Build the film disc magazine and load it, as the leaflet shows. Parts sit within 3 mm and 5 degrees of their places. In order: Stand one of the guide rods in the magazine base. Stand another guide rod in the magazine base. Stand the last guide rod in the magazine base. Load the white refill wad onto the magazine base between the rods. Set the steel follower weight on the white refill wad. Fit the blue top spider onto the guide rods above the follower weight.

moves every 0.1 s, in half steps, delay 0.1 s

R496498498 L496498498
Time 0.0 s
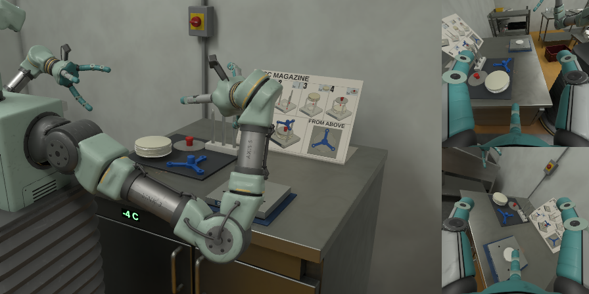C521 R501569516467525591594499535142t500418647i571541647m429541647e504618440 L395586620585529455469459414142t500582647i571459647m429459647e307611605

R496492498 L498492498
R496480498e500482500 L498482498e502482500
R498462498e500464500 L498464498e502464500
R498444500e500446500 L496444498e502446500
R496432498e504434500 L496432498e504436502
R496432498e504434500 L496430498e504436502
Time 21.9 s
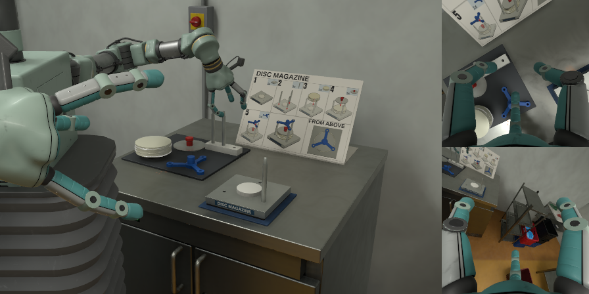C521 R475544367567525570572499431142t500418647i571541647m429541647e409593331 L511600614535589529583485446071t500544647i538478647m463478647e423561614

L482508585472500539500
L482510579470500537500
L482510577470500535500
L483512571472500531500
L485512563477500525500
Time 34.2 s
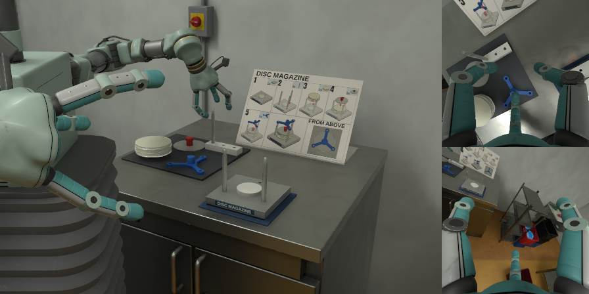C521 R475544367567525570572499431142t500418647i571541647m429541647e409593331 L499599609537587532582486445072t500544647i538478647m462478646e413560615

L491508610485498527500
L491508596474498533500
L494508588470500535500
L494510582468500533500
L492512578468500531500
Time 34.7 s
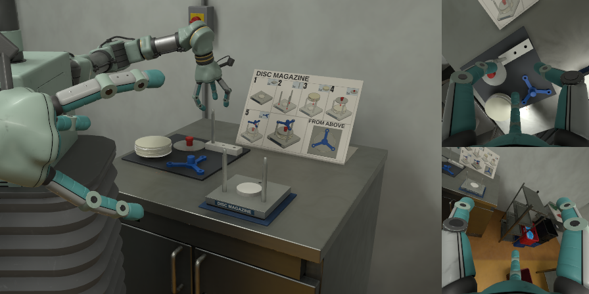C521 R475544367567525570572499431142t500418647i571541647m429541647e409593331 L497601631518596520584495447072t500544647i538478647m462478646e417561615

L493514572471500527500
L491514564475500523500
L492516548483500515500
L492516532490500510500
L495512518
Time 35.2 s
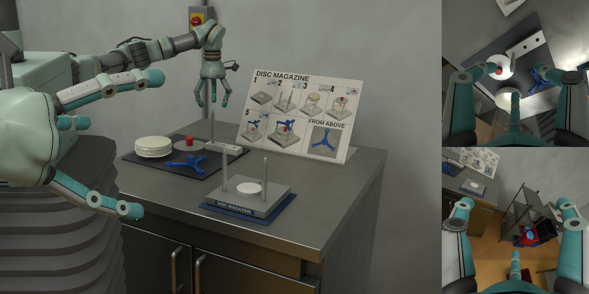C521 R475544367567525570572499431142t500418647i571541647m429541647e409593331 L496605643502600501585499447072t500544647i538478647m462478646e433560611

L496508508
hold
hold
hold
hold
hold
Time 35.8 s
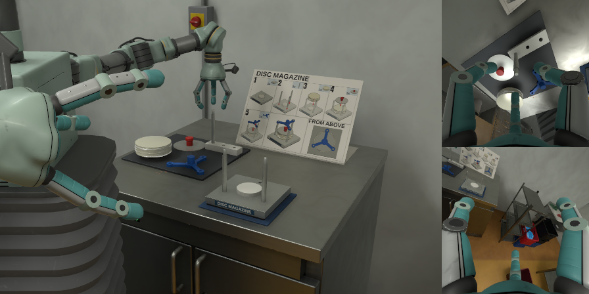C521 R475544367567525570572499431142t500418647i571541647m429541647e409593331 L495607645500600499585500447072t500544647i538478647m462478646e436560610

hold
L498496496
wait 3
L498506500t500496500i496502500m503502500
L498518500t500488500i489506500m510506500
L496542498t500488500
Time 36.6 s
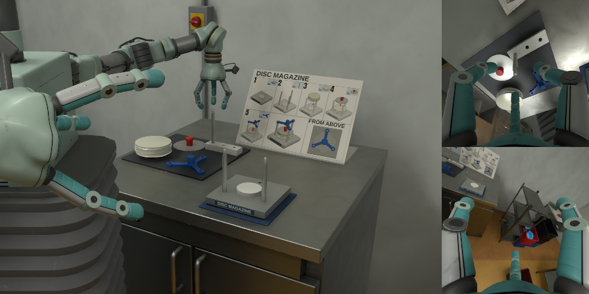C521 R475544367567525570572499431142t500418647i571541647m429541647e409593331 L495607645500600500585500447069t500542647i536479647m463478646e436560610

L496560498t500488500i489506500m510506500
L496574498t500488500i489507500m510506500
L496576498t500488500i489507500m510506500
L496562500t500488500i489507500m510506500
L498542500t500488500i488507499m510506500
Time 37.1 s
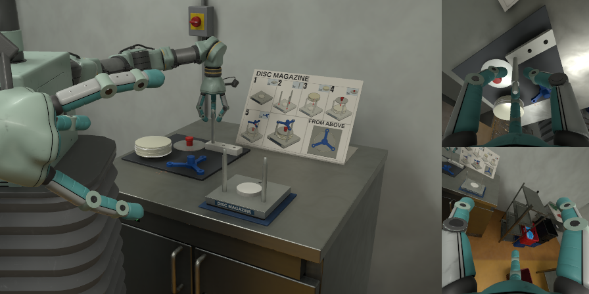C521 R475544367567525570572499431142t500418647i571541647m429541647e409593331 L495621645499600499585500447031t500523647i520489647m478487647e434565610

L498522500t500490500i494503499m510506500
Lt500495500i495503500m509505500
L498502498t500496500i497502500m505503500
Lt500497498i497502498m503502498
Lt500491496i490505494m508505495
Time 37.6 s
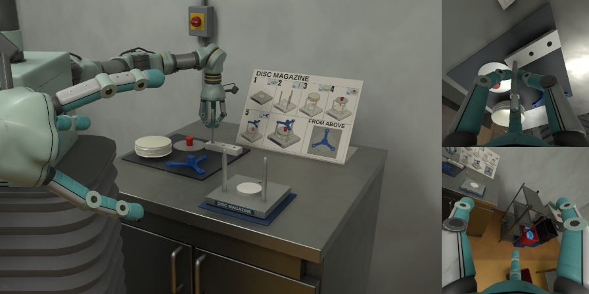C521 R475544367567525570572499431142t500418647i571541647m429541647e409593331 L495625645500600499585500447010t500512647i512494647m488493647e434568610

Lt500489494i487507492m512507492
Lt500491495i489506493m511506493
Lt500492496m510506494
L496490500i490506494
L496480498i489507494m511507494
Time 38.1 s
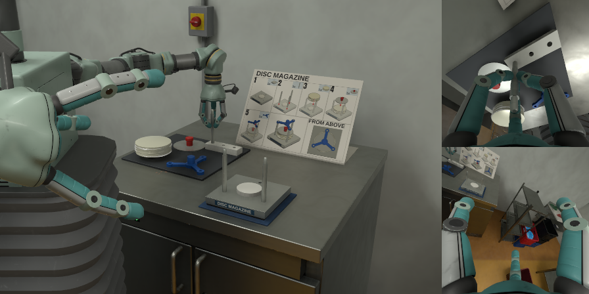C521 R475544367567525570572499431142t500418647i571541647m429541647e409593331 L495625645500600499585500447008t500511646i511494646m489493646e434568610

L498462498t500491495i488507493m511507493
L498442496
L505428478
L519426447t500490495i486508492m513508492
L532436413t500488494i484509490m515509491
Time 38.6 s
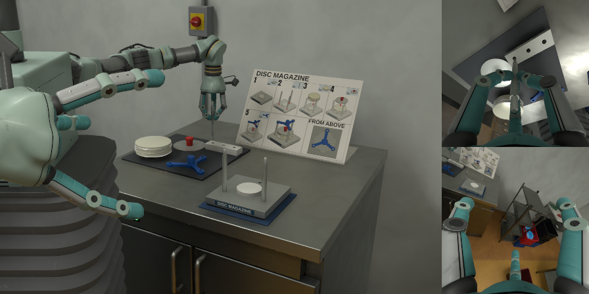C521 R475543367567525570572499431142t500418647i571541647m429541647e409593331 L496616643500600499585500447008t500511646i511494646m489493646e434565610

L543452390t500486492i482510488m517511489
L548466378
L550476374i483510489m517510489
L550482372t500487493
L550488372
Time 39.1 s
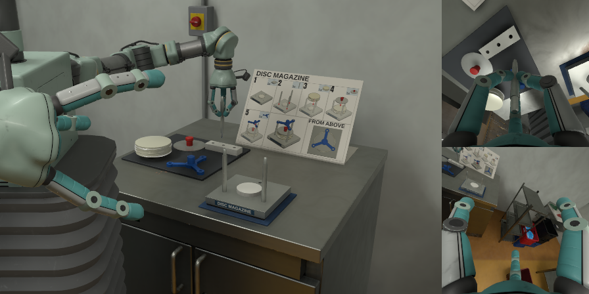C521 R475544367567525570572499431142t500418647i571541647m429541647e409593331 L504608623500600500585500447007t500510646i510494646m489494646e436563610

L548492372
L548496372500500498500
L548498372
L550500372e564502463
L550504372e570496457
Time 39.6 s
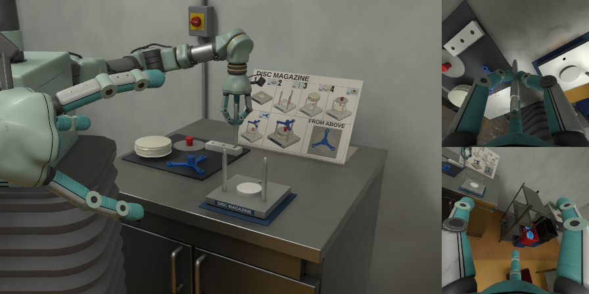C521 R475544367567525570572499431142t500418647i571541647m429541647e409593331 L516608595500600500585500447007t500510646i510494646m489493646e446565605

L550506372e577500450
L548512374
L548516378
L543524390e565514443
L537530408e555514449
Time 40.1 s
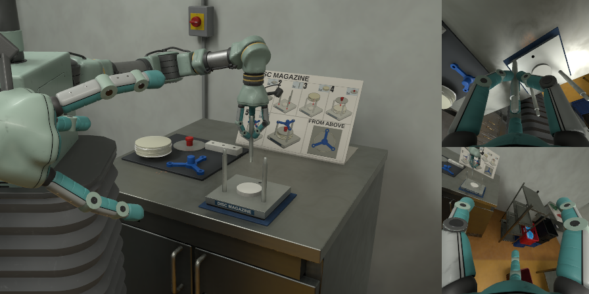C521 R475544367567525570572499431142t500418647i571541647m429541647e409593331 L526610569500600500585500447007t500510646i510494646m489493646e461566595

L525532435
L512530463
L503522484
L498514496
hold
